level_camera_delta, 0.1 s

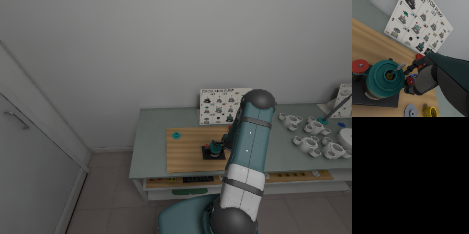R 323 871 548, 0 100 0, 37 0 93, 13, tips 4 27 125, 27 66 126, 7 45 69. Camera 1739, 0 73 68, 100 0 0

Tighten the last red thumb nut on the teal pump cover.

R500500500500500500490t497508500i504493499m500500499
